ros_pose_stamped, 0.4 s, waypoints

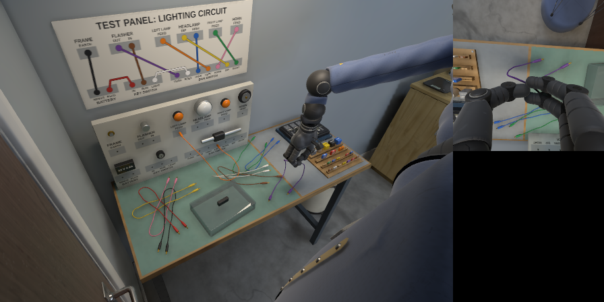R 518 -480 149, 0 1 -100, 15 99 1, 0, tips 0 -9 157, 15 5 159, -15 3 159. Base. Camera 110 247 912, 57 -47 -68, -62 -79 3
pose: {position: {x: 0.5178, y: -0.4804, z: 0.1491}, orientation: {x: 0.076, y: 0.997, z: 0.004, w: 0.002}}
gripper: {position: 0.0000}
thumb: {thumb_x: 0.0000, thumb_y: -0.0087, thumb_z: 0.1569}
index: {index_x: 0.0152, index_y: 0.0045, index_z: 0.1591}
middle: {middle_x: -0.0152, middle_y: 0.0032, middle_z: 0.1585}
base: {forward: 0.0000, left: 0.0000, turn_left: 0.000}

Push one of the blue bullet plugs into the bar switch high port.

pose: {position: {x: 0.5076, y: -0.5732, z: 0.0503}, orientation: {x: 0.076, y: 0.997, z: 0.002, w: 0.004}}
thumb: {thumb_x: 0.0000, thumb_y: -0.0060, thumb_z: 0.1553}
index: {index_x: 0.0152, index_y: 0.0026, index_z: 0.1579}
middle: {middle_x: -0.0152, middle_y: 0.0020, middle_z: 0.1577}
